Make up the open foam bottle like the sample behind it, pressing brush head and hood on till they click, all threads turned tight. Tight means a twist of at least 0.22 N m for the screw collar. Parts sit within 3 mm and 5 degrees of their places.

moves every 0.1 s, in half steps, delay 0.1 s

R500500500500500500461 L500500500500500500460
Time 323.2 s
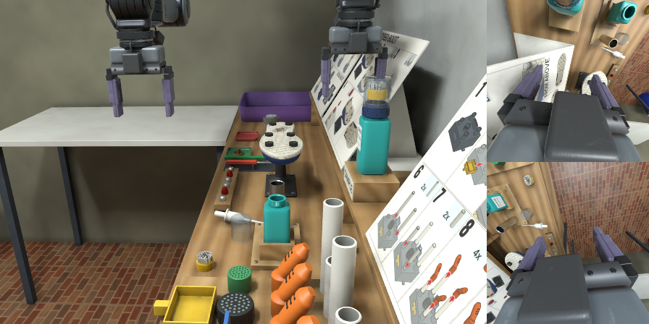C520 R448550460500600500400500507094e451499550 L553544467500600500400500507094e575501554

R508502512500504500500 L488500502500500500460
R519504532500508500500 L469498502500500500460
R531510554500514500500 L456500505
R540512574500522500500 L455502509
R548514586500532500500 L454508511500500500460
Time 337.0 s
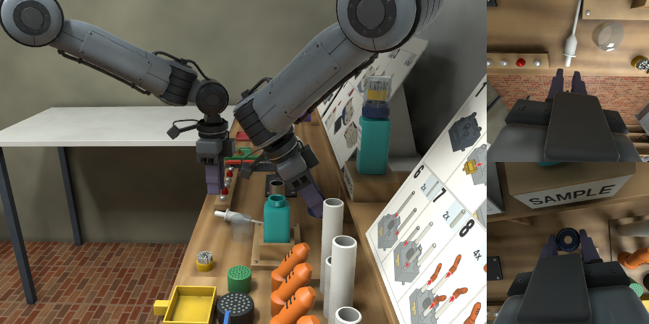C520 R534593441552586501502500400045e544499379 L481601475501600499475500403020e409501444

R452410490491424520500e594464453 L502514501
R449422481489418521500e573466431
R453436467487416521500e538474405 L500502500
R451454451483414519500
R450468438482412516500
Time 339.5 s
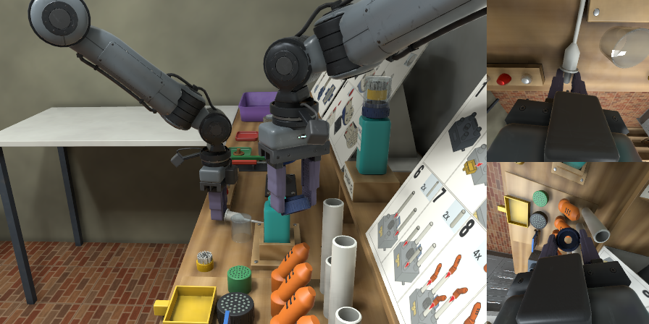C520 R517573400501600500592500540045e561483333 L482616475501600499475500403020e419501448

hold
L498500499500500500488
hold
hold
hold
hold
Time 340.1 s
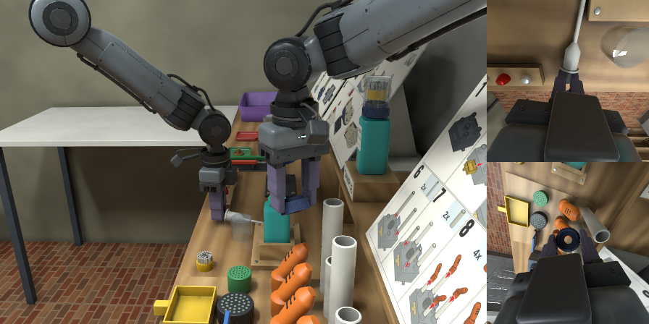C520 R517573400501600500592500540045e561483333 L482616475501600499475500403012e419501448

hold
L500500500500500500496
hold
hold
hold
L500474500500506500500
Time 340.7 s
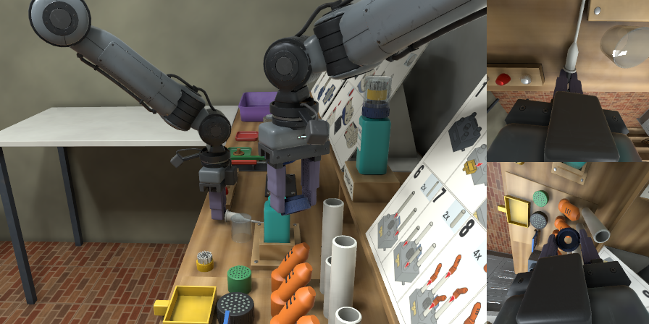C520 R517573400501600500592500540045e561483333 L482616475501600499475500403008e419501448

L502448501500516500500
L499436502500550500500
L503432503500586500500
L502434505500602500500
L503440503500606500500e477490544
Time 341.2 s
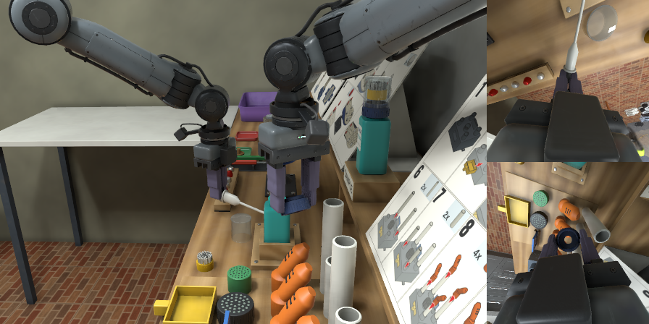C520 R517573400500600500592500540045e561483333 L482601475501600499434500425008e410500452

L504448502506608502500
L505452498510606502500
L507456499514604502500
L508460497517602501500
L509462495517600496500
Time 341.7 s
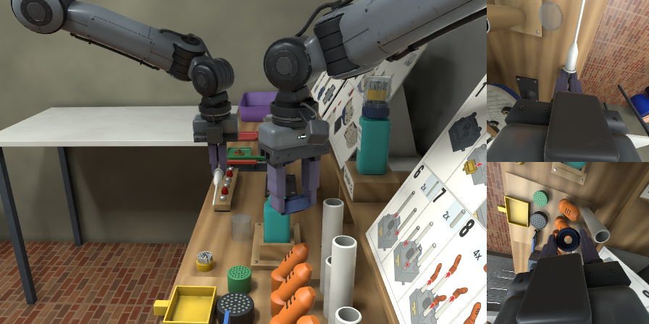C520 R517573400500600500592500540045e561484333 L484587475502600508401501515008e405495468

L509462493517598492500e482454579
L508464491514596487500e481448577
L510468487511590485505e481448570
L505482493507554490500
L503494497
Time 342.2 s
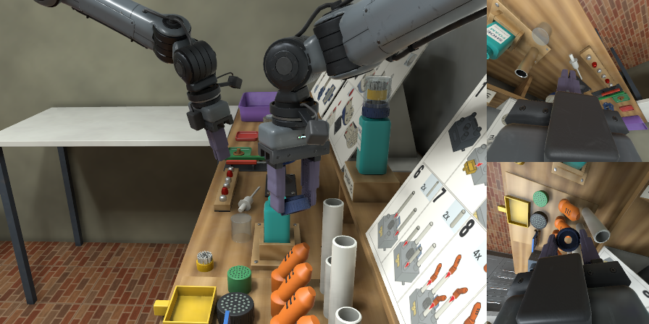C520 R517573401500600500592500540045e561483333 L486578473522597513449500586003e400482489

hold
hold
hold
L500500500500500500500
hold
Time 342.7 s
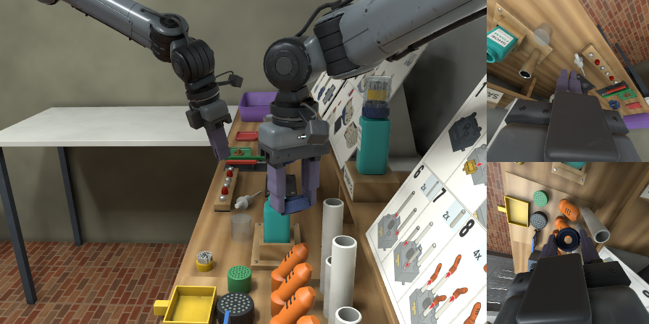C520 R517573400501600500592500540045e561484333 L486577473523597512450501587005e400481491

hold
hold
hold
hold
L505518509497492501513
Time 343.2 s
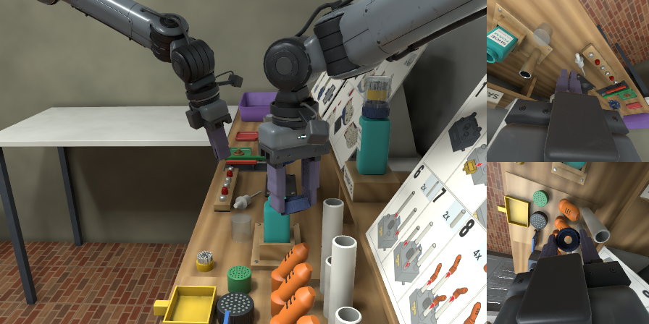C520 R517573400501600500592500540045e561484333 L486577473523597513451500587005e400481491

L509540519497482503500
L514558528491468505500
L516568533486456507500
L517574536486450507500
L518572534487452505500
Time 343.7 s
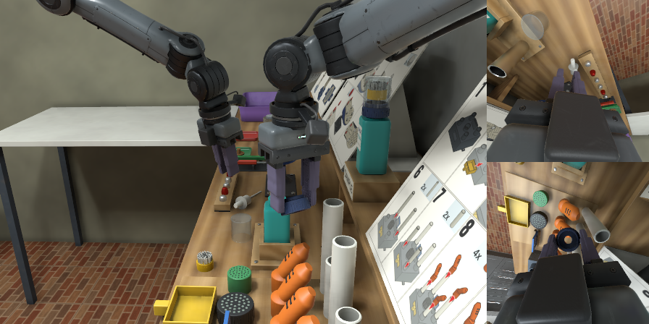C520 R517573400501600500592500540045e561484333 L490591480516598510428504570018e407487486

L514560528488462503500
L510544522493474501500
L507526514497486501500
L504514506
L503504503500498500500
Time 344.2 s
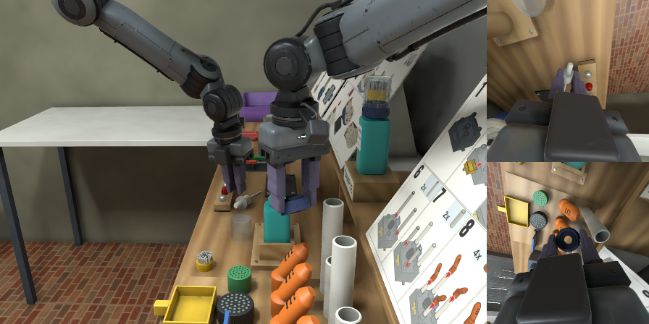C520 R517573400501600500592500540045e561484333 L493604486511599506412507548018e419492479

L500500500
hold
hold
hold
L501520503500502500500
L501538503
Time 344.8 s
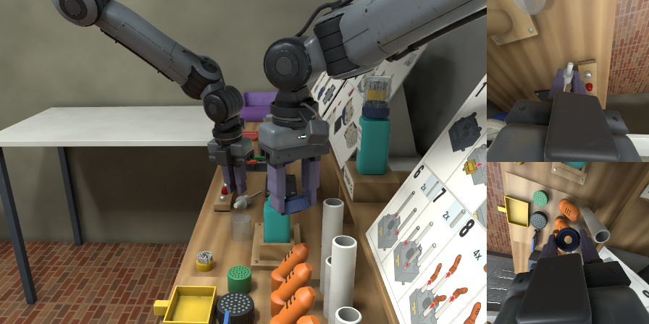C520 R517573400500600500592500540045e561484333 L493605486511599506412507547018e420492479

L504540502
L504534502
L503528503
L501522503
L502512501
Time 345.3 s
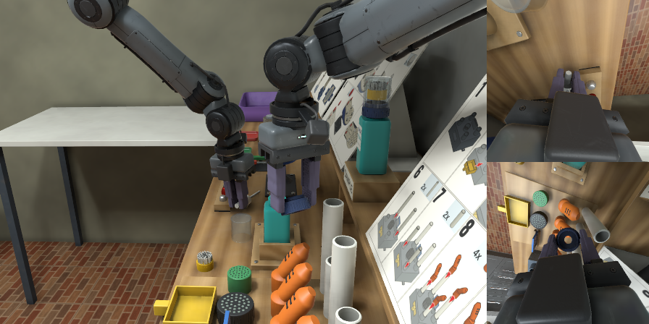C520 R517573400501600500592500540045e561484333 L494615487511599506413507548018e428494476

hold
L500500500
L500500500500500500489
hold
hold
hold
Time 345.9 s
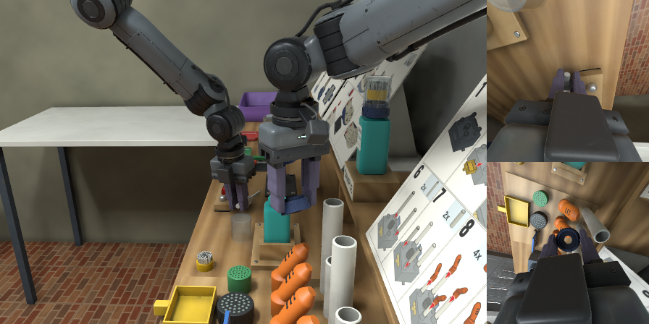C520 R517573400501600500592500540045e561484333 L494616487511599506413507548018e430494475

hold
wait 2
L500500500500500500497
hold
hold
L489480500
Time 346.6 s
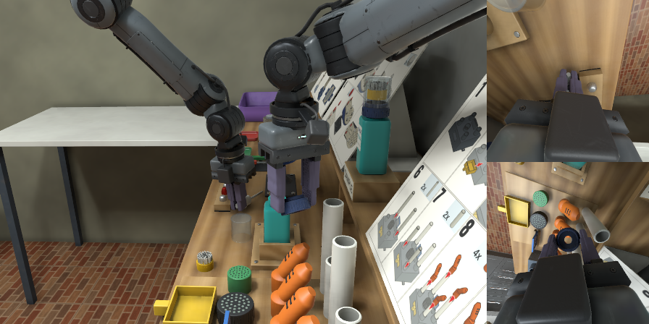C520 R517573400501600500592500540045e561484333 L494616487511599506413507548008e430494475

L478456500
L462436501497500501500
L457420499492496503500
L453412498487472505500
L454410500482446507500e435496485
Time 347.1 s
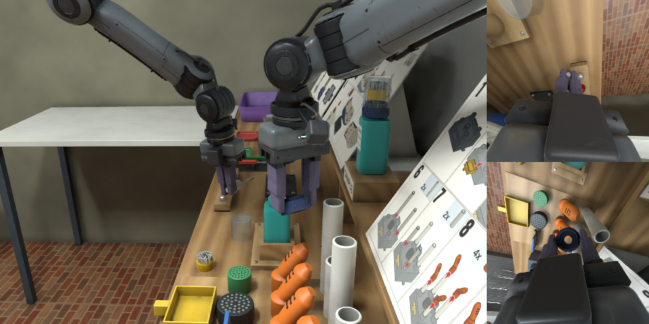C520 R517573400500600500592500540045e561484333 L487602486510599503412507547008e414491481

L461420499478424506500
L468432499477408503500
L470440500478400500500
L472444499479398498500
L477448499479402493500
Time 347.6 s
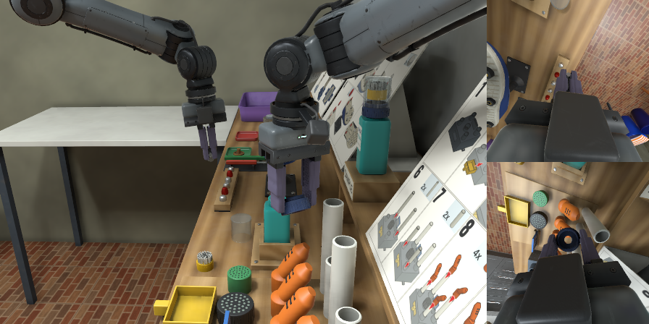C520 R517573401500600500592500540045e561483333 L477581486511599491404508475008e398491473

L482450497481402488500
L483452495483404484500e437498423
L486450492483410478500e436492410
L492444483484426467500
L496436474485446459500
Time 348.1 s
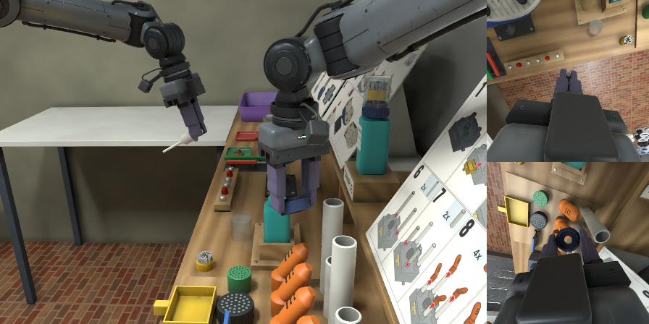C520 R517573400500600500592500540045e561484333 L472567485533594493462506408008e383491454

L510436461486470451500
L527440446487490443500
L548452433489498439500
L562468424490500441500
L573486420491500450500e531514437
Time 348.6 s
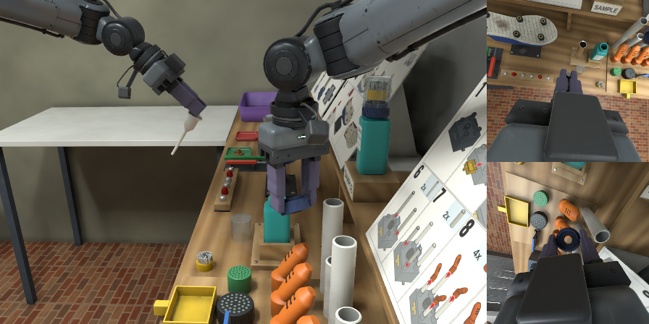C520 R516573401500600500592500540045e561484333 L477551473573568494488503401008e370483432

L574498423491500459500e543520444
L576502424493500465500
L577504426494500467500
L577508426496500472500
L574508427496500479500
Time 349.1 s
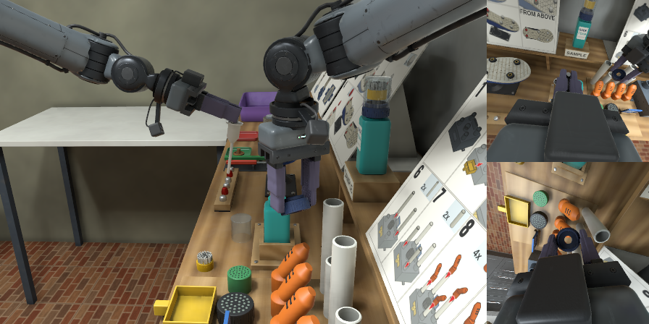C520 R517573400501600500592500540045e561484333 L498550452593534490489501401008e382488419

L563506438497500486500
L549504451499500493500
L530502469499500497500
L516502483
hold
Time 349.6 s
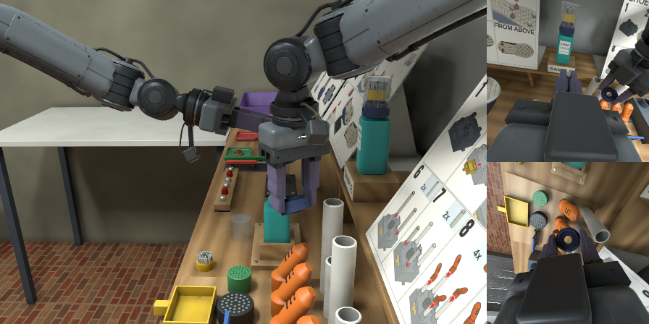C520 R517573400501600500592500540045e561484333 L514551437597522490489500401008e393492414

L501500498
L500500500
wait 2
L500530500
L500562500
L502578501
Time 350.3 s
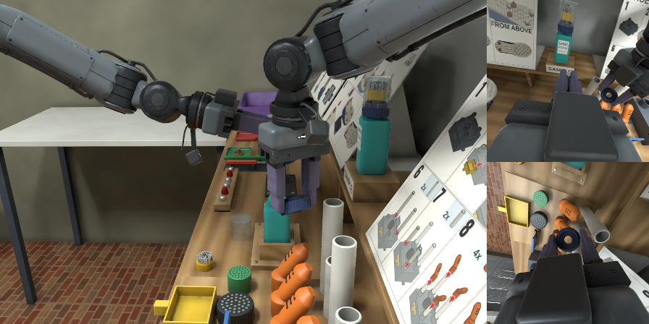C520 R517573400500600500592500540045e561484333 L515554436597523489489500401008e394493415

L500578500
L500564500
L500548500
L500538500
L500536500
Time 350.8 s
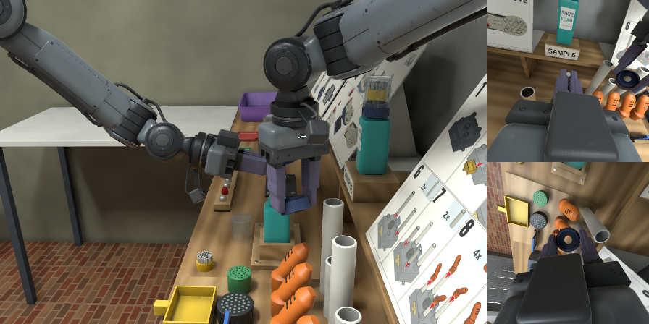C520 R517573400501600500592500540045e561484333 L515572436597522490489500401008e403498424

L500538500
L499536502
L500522500
hold
hold
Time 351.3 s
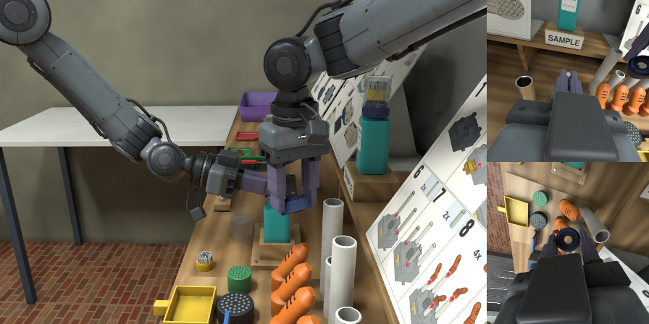C520 R517573401501600500592500540045e561484333 L515581436597522490489500401008e409500430

hold
L499500502500500500522
hold
hold
hold
hold
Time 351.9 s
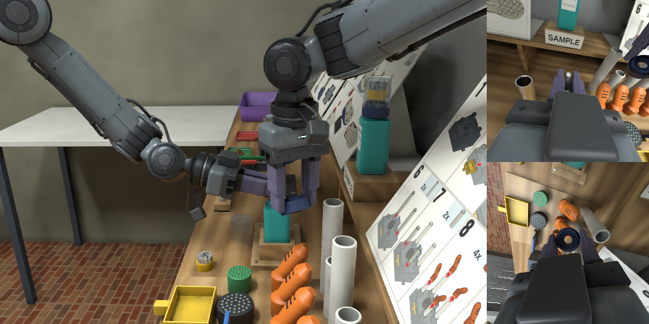C520 R517573400501600500592500540045e561484333 L515581436597522490489500401024e409500430

hold
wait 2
R497480523509508504500 L479486504
R493464547519518506500 L454474511501500503538
R487470573531528509500e539484516 L436476527501498509500e437480475
R485482591541536511500e545488528 L434480544501498513500e437478480
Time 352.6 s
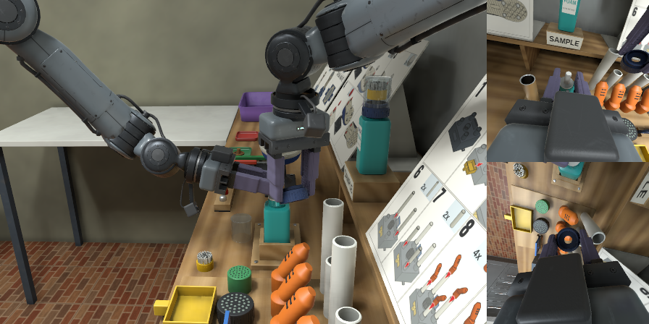C520 R516569405498600506594499534045e562483333 L510578437597523490489500401030e403498427

R494492595544538510500e523500527 L440490555502498516500
R494500591543536505500e495516526 L446502562502498520500
R497508584541534500500e473530528 L448508567501498522500
R500524567536530498500e460534527 L446510575503498523500
R501532548527522498500 L444510576503496523500
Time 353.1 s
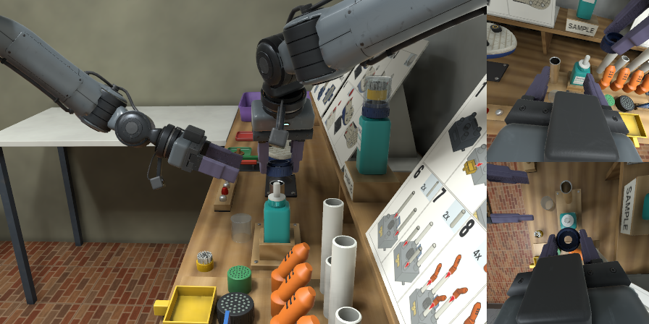C520 R513568429500590543600500501045e565485340 L494577452591540492491500400068e389494426

R501524529514514497500 L453508565501498518500
R500514511505506498500 L466506549500498511500
R499506502 L480504531
L490502513501500503500
hold
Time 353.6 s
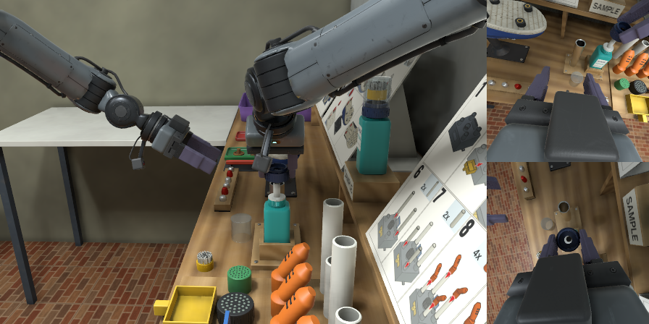C520 R513573437507584554599499489045e558490344 L482579468585552494493500400068e384492432

R499500502
hold
hold
R499514502
R499528502
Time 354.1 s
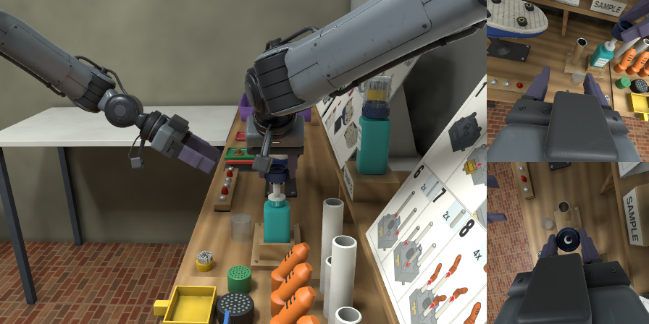C520 R513574437507584554599499489045e558490344 L482579468585553494493500400068e383492433

R500538500
R501544498
R500538500
R500528500
R501514498
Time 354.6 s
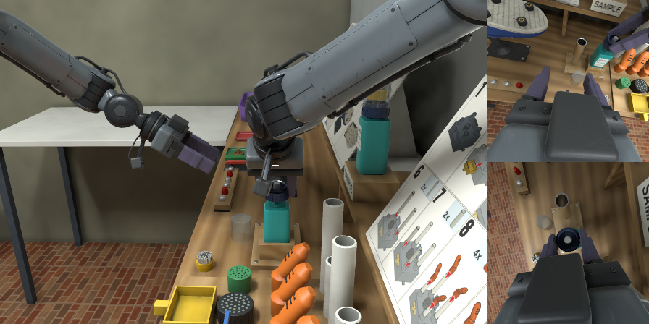C520 R513584437507584554599499489045e555492346 L482579468585553494493500400068e383492433

R500504500
hold
hold
R500500500500500500500
hold
hold
hold
R500500500500500500511
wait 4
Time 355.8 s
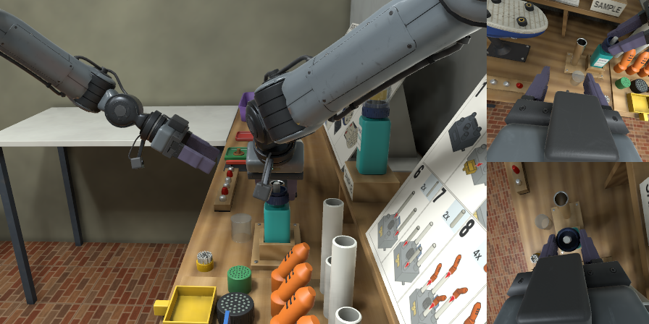C520 R513585437506584555599500489048e554492346 L482579468585553494493500400068e383492433

hold
R500502500496500500500
R500504500484500502500
R499506502472500504500
R498506499461500505500
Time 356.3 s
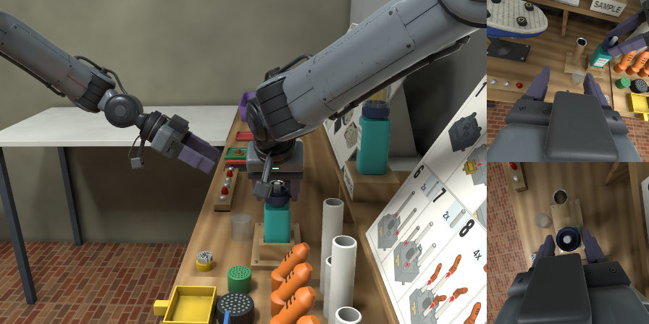C520 R513585437506586550599499489056e554492347 L482579468585553494493500400068e383492433

R499506497454500506500
R501504498450500505500
R502504496453500504500
R500502496463500506500
R499502493474492504500
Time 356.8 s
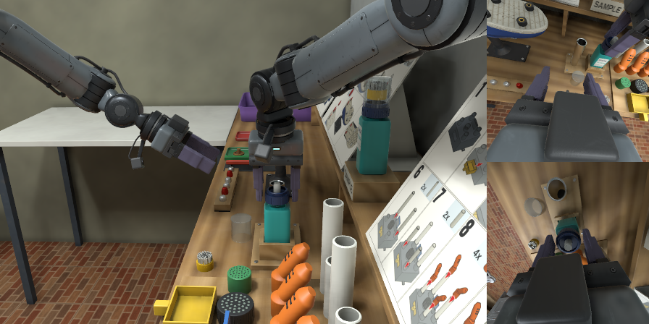C520 R513587437502599512599499489056e544497354 L482579468585553494493500400068e383492433

R500502496487470501500
R500500500496442500500
R502500501498414499500
R500500500500396500500
R499500502500388500500
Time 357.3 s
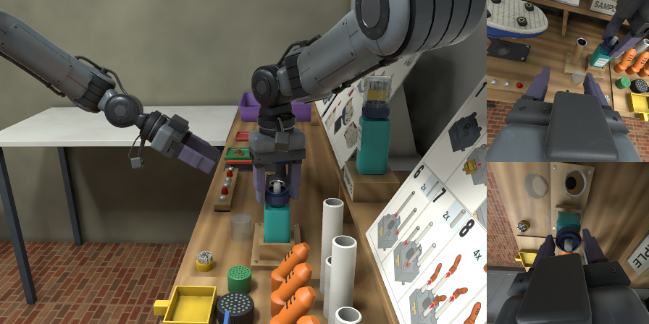C520 R513587436501600500595499531056e542499359 L482579468585553494493500400068e383492433

R500500500498388499500
R500500500497388501500
R500500500497390501500
R500500500497390501500
R500500500499390502500
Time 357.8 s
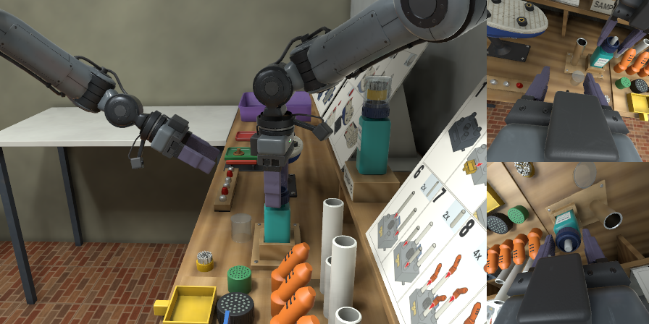C520 R513587436501600500518500598056e556495373 L482579468585553494493500400068e383492433

R500500500499388502500
R500500500500396500500
R497500501500420500500
R498500499498446499477
R500500500497474501500
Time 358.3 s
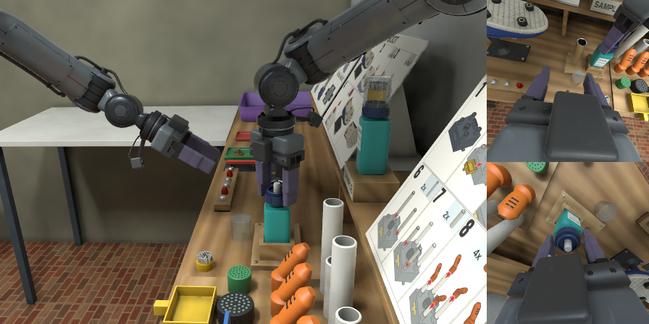C520 R513587436501600500429500570056e565489387 L482579468585553494493500400068e383492433

hold
R500500500
hold
hold
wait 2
R500500500502524501500
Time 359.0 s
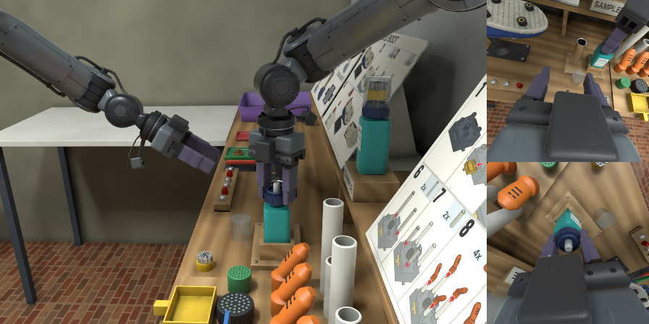C520 R513587436500600499421501562045e566488388 L482579468585553494493500400068e383492433

R500500500503552499500
R500500500501580498500
R499500502500600500500
R499500502502608501500
R500500500502610501500
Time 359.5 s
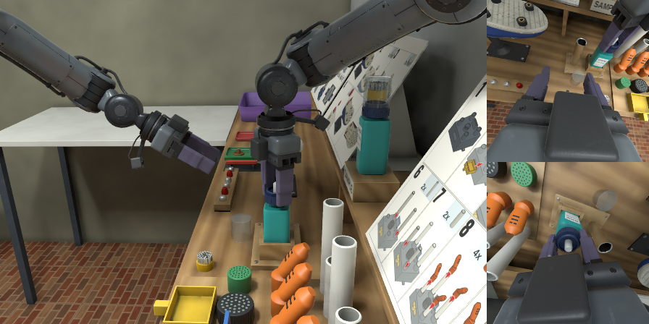C520 R513587436500600499467501595045e561492380 L482579468585553494493500400068e383492433

R499500502500612500500
R499500502501612498500
R500500500501610498500
R500500500502610501500
R500500500503610499500
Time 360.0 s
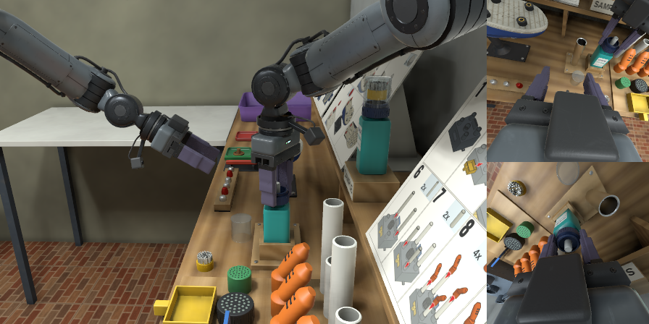C520 R513587436500600499567500574045e548498366 L482579468585553494493500400068e383492433

R499500502501610498500
R499500502500610500500
R500500500501610498500
R500500500503610499500
R500500500503610499500
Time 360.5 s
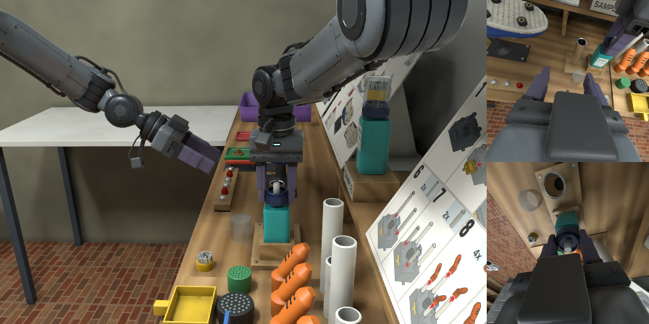C520 R513587436500600499597499478045e534500356 L482579468585553494493500400068e383492433

R500500500501610498500
R500500500500610500500e460500496
R500500500500610500500
R500500500500608500500
R500500500501608498500
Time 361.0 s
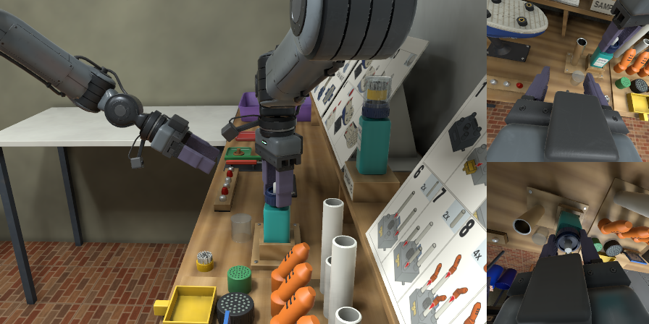C520 R513587436500600500527500404045e522500352 L482579468585553494493500400068e383492433

R500500500501610498500
R500500500500610500500
R499500502500606500500e445496522
R499500502498586499500
R500500500500562500500
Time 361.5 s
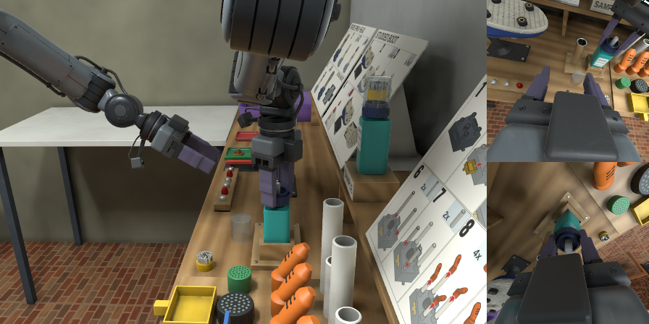C520 R513587436500600500430500429045e506498356 L482579468585553494493500400068e383492433

R500500500501534498500
hold
hold
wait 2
R500500500500500500510
R500500500500500500509
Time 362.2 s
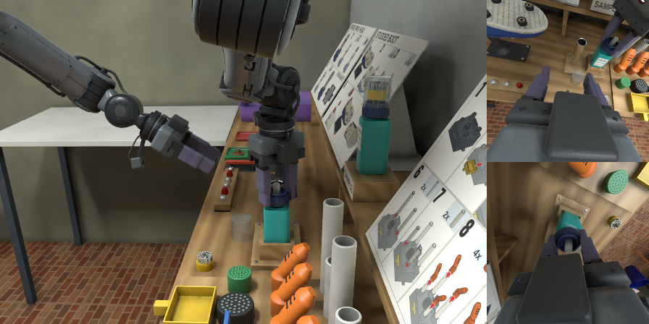C520 R513588436501600500412500452045e501498358 L482579468585553494493500400068e383492433

hold
hold
hold
hold
R500500500500486500500
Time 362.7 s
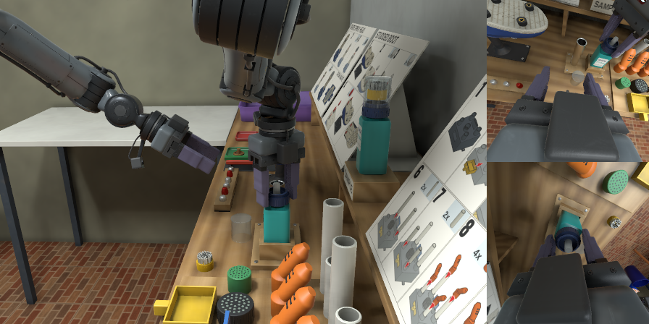C520 R513588436501600500412500452054e501498358 L482579468585553494493500400068e383492433

R500500500500462500500
R500500500500434500500
R500500500500406500500
R500500500499390502500e567506481
R502500501499384502500
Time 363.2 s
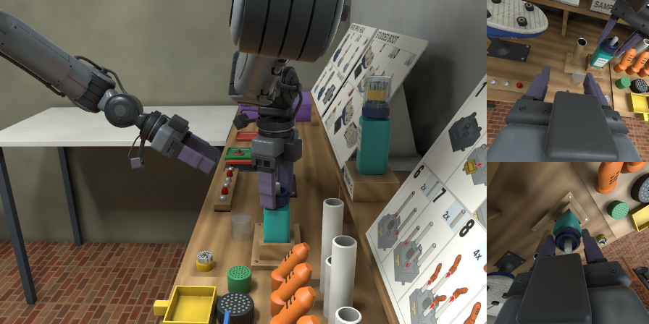C520 R513588436501600500454500411054e509499355 L482579468585553494493500400068e383492433

R502500501499384502500
R497500501499384502500
R500498500500386500500
R500498500499386502500
R499500502499386502500
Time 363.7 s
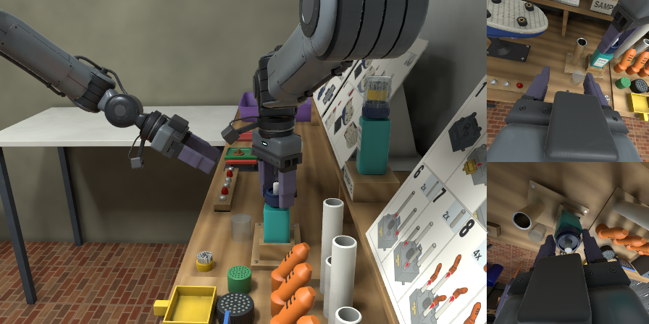C520 R513587436501600500559499419054e526500353 L482579468585553494493500400068e383492433

R499502502499386502500
R500500500499386502500
R500500500499384502500
R500500500500386500500e557496535
R500500500498386499500
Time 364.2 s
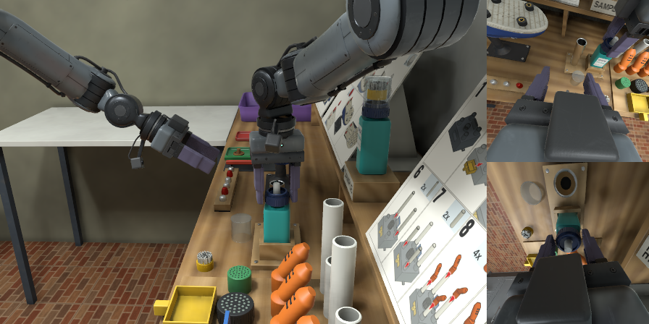C520 R513588436500600500598500517054e538499357 L482579468585553494493500400068e383492433

R502500501497386501500
R499500502499386502500
R499500502499386502500
R500500500497386501500
R498500499498386499500
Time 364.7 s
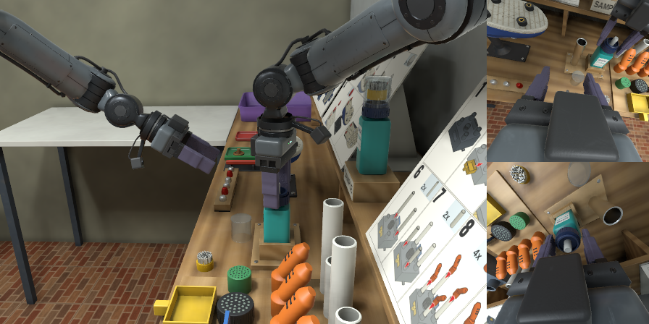C520 R513588436501600500529500596054e554496370 L482579468585553494493500400068e383492433

R500500500500386500500
R500500500499386502500
R500500500497384501500
R500500500497384501500
R499500502499386502500
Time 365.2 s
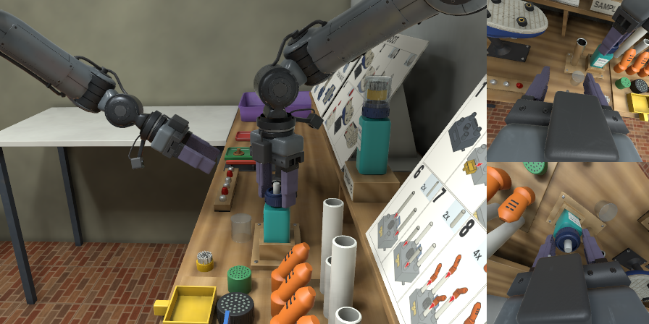C520 R513588436501600500427501569054e565489386 L482579468585553494493500400068e383492433

R500498500500386500500
R498498499500386500500
R499500502499384502500
R499500502497384501500
R500500500498386499500
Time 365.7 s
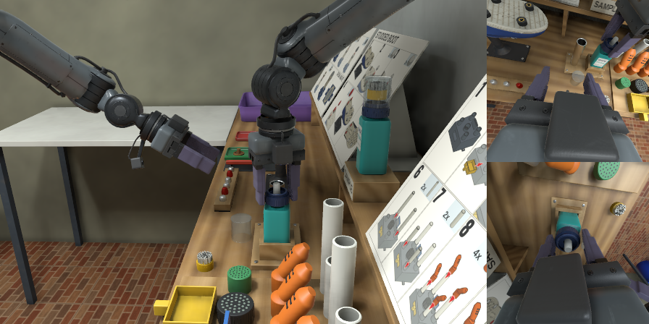C520 R513588436500600500406500466054e570480402 L482579468585553494493500400068e383492433

R498500499500386500500
R500498500499384502500
R500498500499384502500
R500500500500386500500e490474539
R500500500498386499500
